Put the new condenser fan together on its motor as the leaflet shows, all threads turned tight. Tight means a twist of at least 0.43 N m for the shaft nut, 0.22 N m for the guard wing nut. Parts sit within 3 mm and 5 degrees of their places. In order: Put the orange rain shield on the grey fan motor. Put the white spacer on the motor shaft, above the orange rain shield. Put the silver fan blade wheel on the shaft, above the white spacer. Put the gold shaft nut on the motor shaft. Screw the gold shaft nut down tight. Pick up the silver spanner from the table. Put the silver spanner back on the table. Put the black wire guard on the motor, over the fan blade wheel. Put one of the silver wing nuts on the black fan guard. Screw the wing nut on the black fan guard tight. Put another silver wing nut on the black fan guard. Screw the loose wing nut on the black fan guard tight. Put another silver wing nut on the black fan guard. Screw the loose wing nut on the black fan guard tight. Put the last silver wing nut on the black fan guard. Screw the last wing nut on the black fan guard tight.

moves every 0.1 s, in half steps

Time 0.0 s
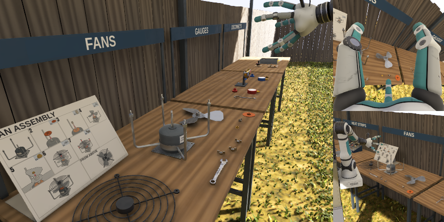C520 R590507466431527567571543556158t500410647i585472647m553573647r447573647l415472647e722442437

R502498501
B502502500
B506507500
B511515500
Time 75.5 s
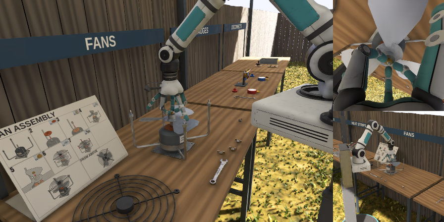C520 R498587479500600500568500574021t500482633i611464631m511515633r489515632l390464632e568459444

R502498499500392500500
R502498499500392500500l496499496
R502498499500392500500l498499498
R502498501500392500500
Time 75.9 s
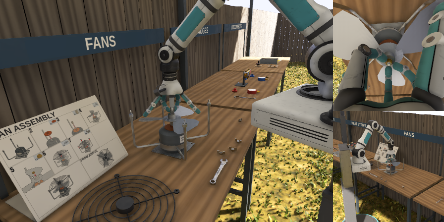C520 R498587479500600500486500599021t500482633i613464629m511515633r489515632l390464632e568459444

R502498501500392500500l497499497
R504498501500394500500
R504498499500394500500
R502498499500392500500l496499496
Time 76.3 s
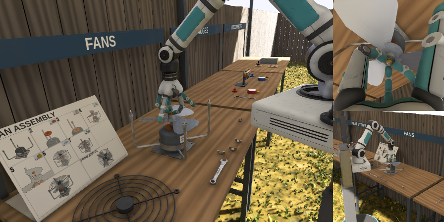C520 R498587479500600500426500567021t500482633i613464629m511515633r489515632l390464632e568459444

R502498499500392500500
R502498499500392500500
R502496499500394500500
R502496501500394500500
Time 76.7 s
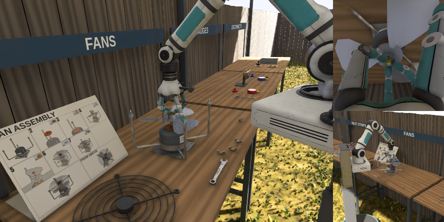C520 R498587479500600500400500494021t500482633i613464629m511515633r489515632l389464631e568459444

R504498501500392500500
R504500499500392500500
R502498499500392500500
R502498499500392500500
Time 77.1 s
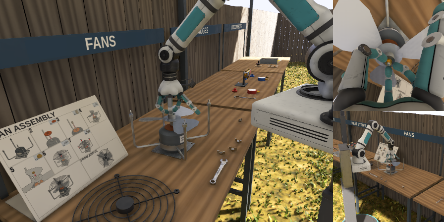C520 R498587479500600500434500425021t500482633i613464629m511515633r489515632l389464631e568459444

R502498499500394500500
R504498499500394500500t500503500m499498500r501498501l498499498
R504496501500392500500t500505500m497496500r503496501
R504496501500402500500t500505500r503496500
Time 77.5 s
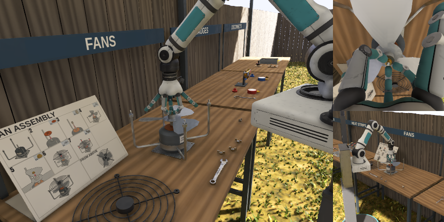C520 R498587479500600500506500400019t500483633i613464629m510514633r490514633l389464631e568459444

R502498499500440500500t500504500m497496500r503496500
Rt500502499m499498499r501498499l499500499
Rt500504496i497501502m498497497r502497497l501500501
Rt500506494i494502505m497496495r503496495l505502504
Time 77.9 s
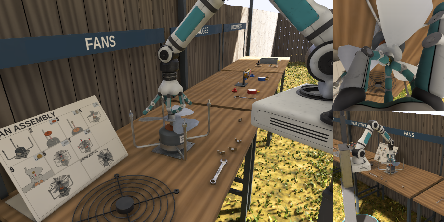C520 R498587479501600500542500409010t500487633i612464630m508511632r492510633l389464631e568459444

R502498499499510502500t500505496i494502505m498497497r503496496l507502506
R502498499499548502500t500505496i494502505l507502505
R504498499500586500500t500506496i494502505l506502505
R504498499500602500500t500505497i494502505m497498498r502497498l506502504
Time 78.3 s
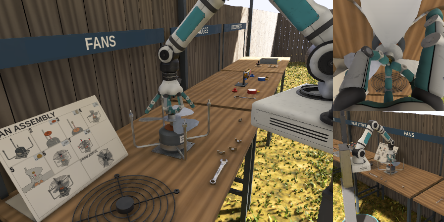C520 R497587479500600500510500401009t500487632i605466636m508510631r493510631l397466637e568459444

R504498499500606500500t500506496i494502504m497497498l506502504
R504498499500606500500i494502504l504501503
R502498499500606500500i495501503r503496497l504502503
R502498499500606500500i494502503l503501502
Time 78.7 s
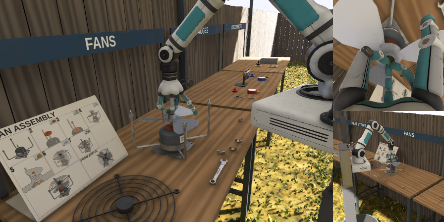C520 R498587479500600500438500422009t500488632i598468641m508510632r493510632l402468641e568459444

R502500499500606500500l500500499
R502500499500606500500i496501502m497497497l499500499
R502498499500606500500i495501502l501500500
R502498499500606500500l504501502
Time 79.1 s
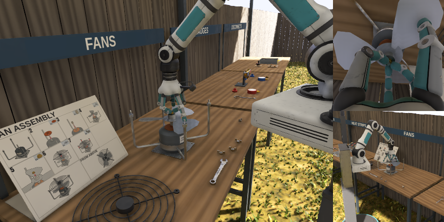C520 R498587479500600500401500488009t500488632i593470643m508510632r493510632l403469641e568459444

R502498499500606500500
R502498499500606500500l504501502
R502498499500606500500l504501502
R502498501500606500500
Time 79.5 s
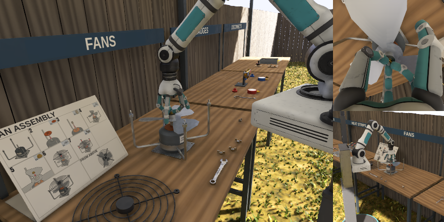C520 R498587479500600500421500561009t500488632i590470645m508510632r493510632l408470644e568459444

R504498501500606500500
R504498501502608501500
R504498499502608501500
R502498499499606502500
